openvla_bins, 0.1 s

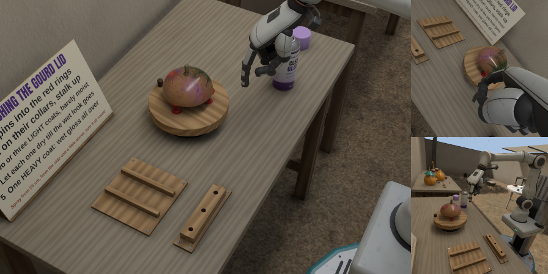R 188 -159 1391, 27 68 68, -95 6 32, 0, tips 46 111 134, 41 156 173, 8 57 91, -14 53 84, -31 53 77. Base. Camera 1920, 0 -67 -74

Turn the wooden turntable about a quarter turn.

116 141 130 128 128 128 0 128 128 128 128 128 128 128 128 128 128 128 128 128 128 128 128 128 128
